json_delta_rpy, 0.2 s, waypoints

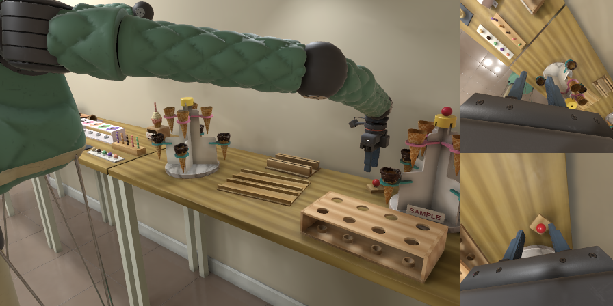R 965 -489 90, -1 1 -100, 100 9 -1, 48. L 673 412 424, -1 0 -100, 64 -77 -1, 39. Base. Camera -132 -1004 555, 63 71 -33, 74 -67 -4

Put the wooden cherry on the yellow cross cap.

{"right": {"position": {"x": 8.7, "y": -20.2, "z": -7.3}, "rotation": {"roll": -0.5, "pitch": -0.8, "yaw": -0.4}}, "left": {"position": {"x": -0.6, "y": 1.1, "z": -0.1}, "rotation": {"roll": -0.1, "pitch": 0.2, "yaw": 0.0}}}
